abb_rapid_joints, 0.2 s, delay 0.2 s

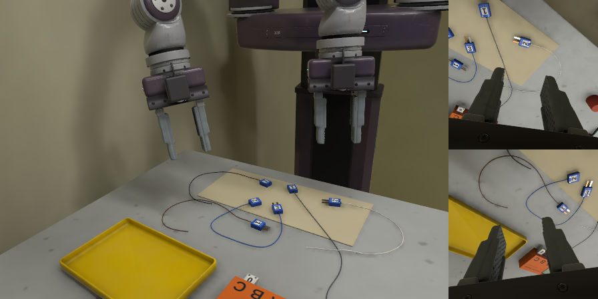R joints -1 29 44 78 34 24 -72, 492 -134 132, 13 23 -96, -67 74 9, 45. L joints -24 13 53 98 -36 12 76, 373 82 136, 15 7 -99, -29 96 3, 45. Torso joints 815. Camera 924 159 356, -81 -43 -41, -44 89 -6
T_ROB_R: MoveAbsJ [-0.5,29.4,43.7,78.3,34.1,24.4,-72.0], vmax, fine, tool0;
T_ROB_R: g_MoveTo 44.9;
T_ROB_L: MoveAbsJ [-23.9,12.7,53.1,97.8,-36.5,12.5,76.0], vmax, fine, tool0;
T_ROB_L: g_MoveTo 44.8;
Set_torso [814.9];

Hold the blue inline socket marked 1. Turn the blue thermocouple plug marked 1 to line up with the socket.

T_ROB_R: MoveAbsJ [-6.5,33.1,59.4,60.1,55.7,27.8,-111.5], vmax, fine, tool0;
T_ROB_L: MoveAbsJ [-40.2,12.1,78.1,70.6,-47.1,19.3,111.6], vmax, fine, tool0;
